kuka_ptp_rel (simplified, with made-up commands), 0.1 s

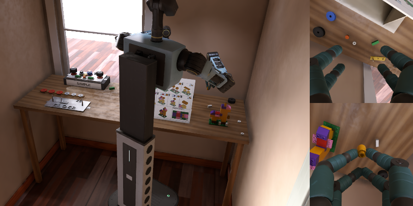R joints 50 25 -54 85 46 -100 -5, 528 -151 1016, 7 -7 -99, 67 75 0, 9, tips 18 -12 130, 19 13 131, -19 6 128, -19 -4 128. L joints 63 49 -58 111 76 -105 16, 448 199 1127, 0 0 -100, -78 63 0, 62, tips 18 39 131, 19 -39 131, -19 -38 131, -19 38 131. Torso joints 863. Base. Camera -1162 -854 1904, 71 49 -50, 59 -81 5

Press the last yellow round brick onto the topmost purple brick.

R: GRIP(0.0)
L: PTP_REL {A1 0.03, A2 -0.08, A3 -0.02, A4 -0.04, A5 -0.02, A6 -0.03, A7 0.03}
L: GRIP(61.3)
SET_base({forward -5.5, left -1.3, turn_left -2.19})
